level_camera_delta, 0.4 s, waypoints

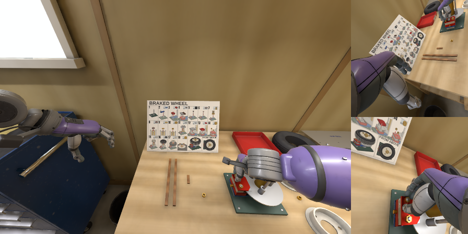R 253 460 274, -2 100 -4, 47 5 88, 19, tips 15 29 124, 24 64 125, 7 63 125, -10 40 66. L -263 305 268, 0 100 0, -72 0 -69, 75, tips 15 -2 125, 24 -92 126, 7 -92 126, -10 -40 66. Base. Head 1 33. Camera 1373, 0 54 84, 100 0 0

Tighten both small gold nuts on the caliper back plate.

R501499500500413501501t500500500i500501500m499501500r500501500 L500500500500500500499i500500500m500500500r500500499 B500500500 E501499
